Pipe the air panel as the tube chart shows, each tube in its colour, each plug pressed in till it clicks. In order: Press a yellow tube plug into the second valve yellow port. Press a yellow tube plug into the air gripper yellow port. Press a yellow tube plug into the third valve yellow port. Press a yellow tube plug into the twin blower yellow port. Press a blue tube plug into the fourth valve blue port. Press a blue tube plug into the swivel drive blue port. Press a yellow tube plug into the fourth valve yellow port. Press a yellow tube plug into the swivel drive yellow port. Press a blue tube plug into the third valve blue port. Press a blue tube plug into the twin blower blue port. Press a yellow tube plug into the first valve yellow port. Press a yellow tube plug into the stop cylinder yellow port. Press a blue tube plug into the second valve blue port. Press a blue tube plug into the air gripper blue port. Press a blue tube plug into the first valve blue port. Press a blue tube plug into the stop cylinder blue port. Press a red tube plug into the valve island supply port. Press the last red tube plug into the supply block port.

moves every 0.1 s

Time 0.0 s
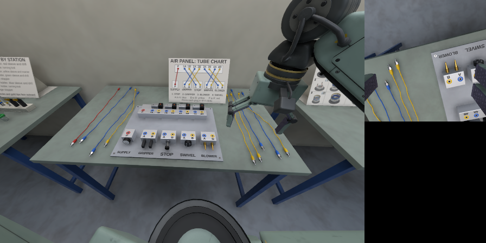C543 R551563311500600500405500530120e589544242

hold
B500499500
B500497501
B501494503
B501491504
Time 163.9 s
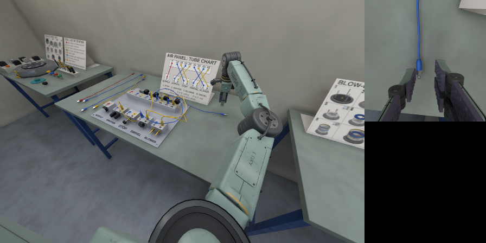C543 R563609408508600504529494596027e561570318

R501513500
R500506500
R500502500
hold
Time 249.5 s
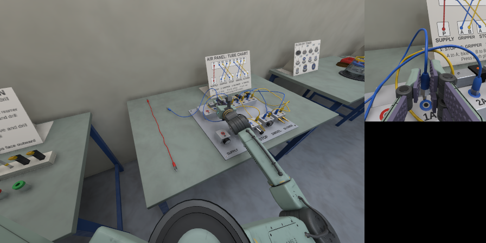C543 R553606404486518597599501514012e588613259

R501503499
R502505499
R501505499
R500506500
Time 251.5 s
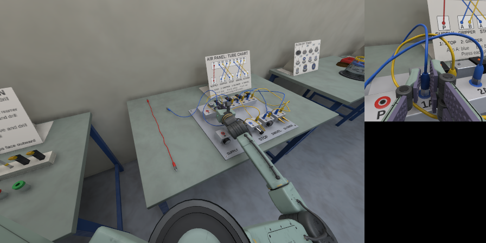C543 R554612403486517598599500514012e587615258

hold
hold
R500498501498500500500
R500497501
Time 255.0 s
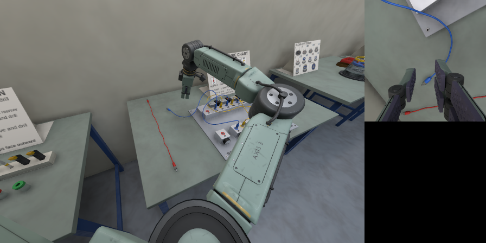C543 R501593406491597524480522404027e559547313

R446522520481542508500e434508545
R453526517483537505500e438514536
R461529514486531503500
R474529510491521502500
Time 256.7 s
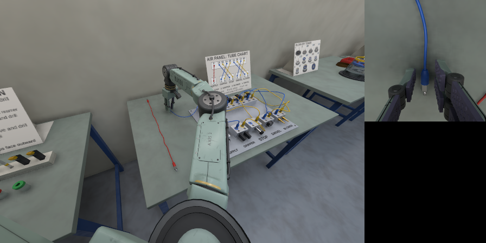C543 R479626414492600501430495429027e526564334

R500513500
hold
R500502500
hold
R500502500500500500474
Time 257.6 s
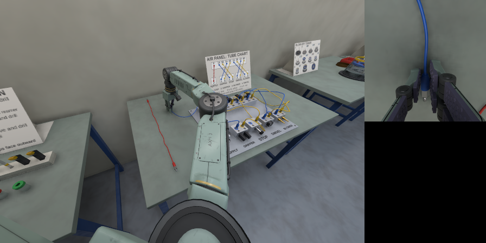C543 R479627415492600502430496429012e527565334

hold
hold
hold
hold
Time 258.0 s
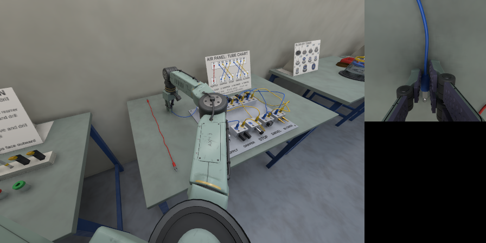C543 R479627414492600501430495429011e527565334

hold
R500496500
R501490499
R506481498502497499500
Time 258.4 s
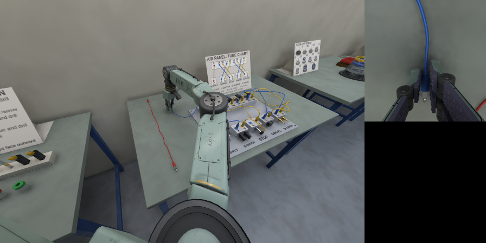C543 R480625414492600502430496429011e527564333

R513473496505493498500
R523467492510487497500e535474484
R532463488513482495500e547469475
R541462485516477493500e553469466
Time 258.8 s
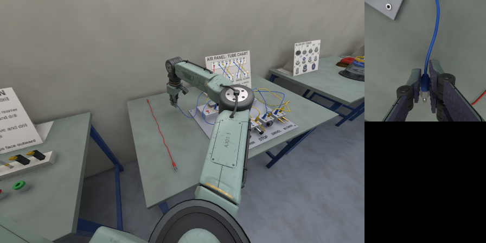C543 R491610410496598517448513416011e540555327

R548462483518474490500e557473458
R549464481518473488500e556487457
R548464482518473486500e553500456
R549463482518474484500e548503454
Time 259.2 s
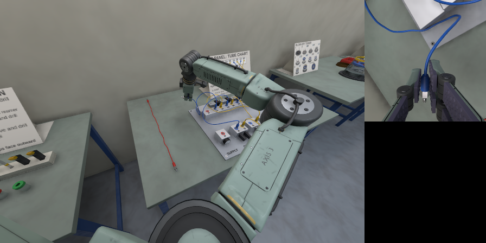C543 R512594402502590544489544411011e565548308

R550462482518476482500e542498450
R550463482517477480500e536493446
R550467482517478478500e532494443
R553475481517479476500e530501439
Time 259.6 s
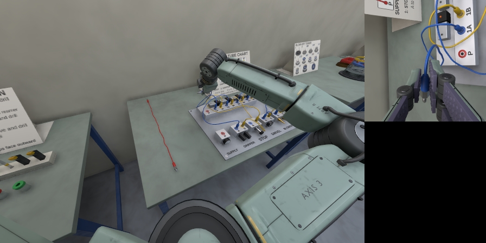C543 R533579394508573567534562429011e581546285

R555483480516480475500e528509436
R555493479515482475500e524515436
R553501480515485475500e519520438
R556506478515486472500
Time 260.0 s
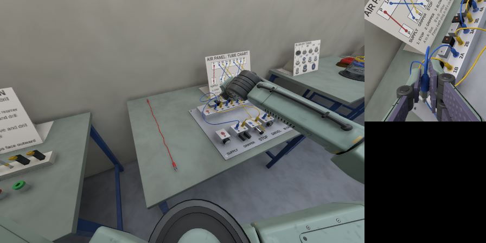C543 R557577385513551585572554456011e591552257

R557508477514488471500
R560509476515490470500
R560509477515491469500
R553512479513493471500
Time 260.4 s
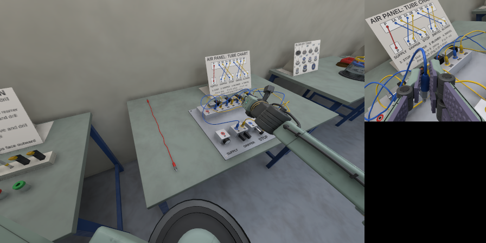C543 R582581375517525595595522477011e594566232

R548517481511496474500
R537525485509498480500
R525533490506499486500
R512537496503499493500
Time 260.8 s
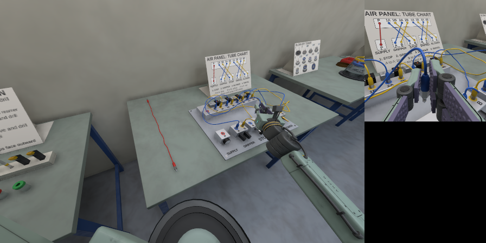C543 R596592370518509598598498482011e591587220

R505537500501500498500
R501530501
R500523501
R500516501
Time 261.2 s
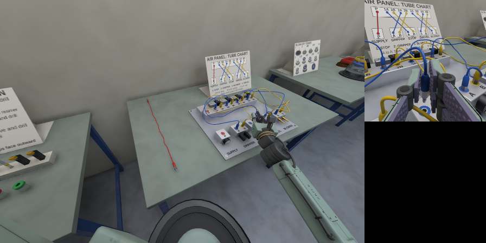C543 R596604370518509598598498482011e589600220

R500509501
hold
R500501500
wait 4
R500501501
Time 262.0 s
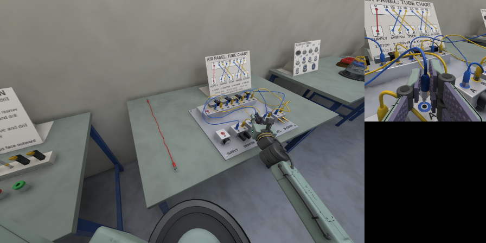C543 R596606370518509598598498482011e588602220

R500504501
R500506501
R501506501
R501505501
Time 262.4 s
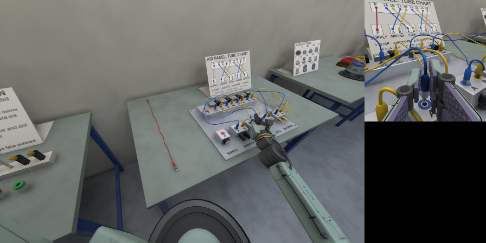C543 R596608371518509598598498482011e588604220

R500506500
R500506500
R500506500
R500506500
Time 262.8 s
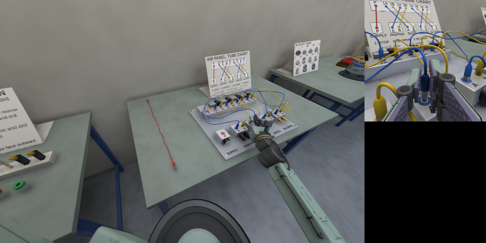C543 R596610371518509598598498482011e587606220

R500508500
R500508500
R500509500499500500500
R500511500
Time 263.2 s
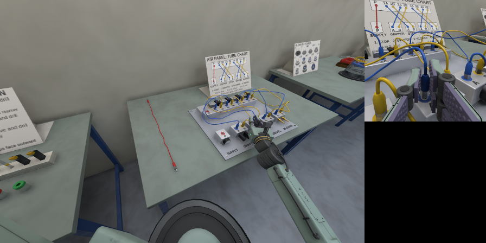C543 R596611371518507598598497482011e586608220

R500512500
R500511500
R500513500
R501501501500500500500
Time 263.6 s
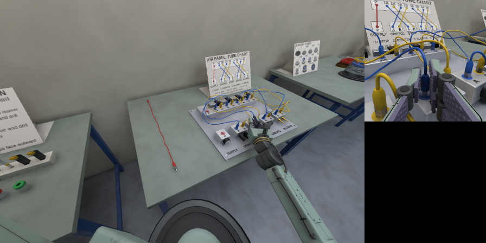C543 R596612371518506598598497482011e585611221

R501500501498500501500
hold
hold
hold
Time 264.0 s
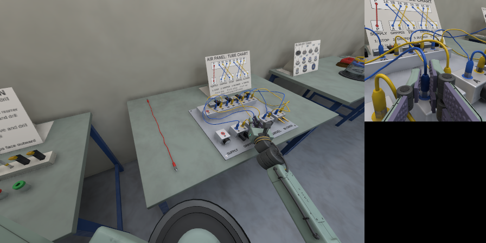C543 R596612371518508598598497483011e586608220

hold
R500499500
R500498500499501500500
R500497500
R500497500500500500500
